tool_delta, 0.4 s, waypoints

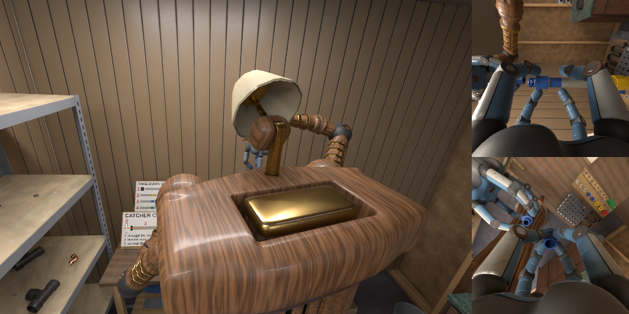R 133 485 979, 0 100 1, 100 0 -1, 22, tips 0 -20 178, 20 1 178, 0 22 178, -22 0 178. L 69 597 944, 100 0 7, 5 70 -71, 58, tips 0 38 179, 39 0 179, 0 -39 179, -39 0 179. Base. Camera 1127, 2 39 92, 100 -5 0

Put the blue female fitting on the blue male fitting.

R455463513500499480485t500513493i481501490m499480489r520500489 L499500498500500500499t500500500i500500500m500500500r500500500 B500500500
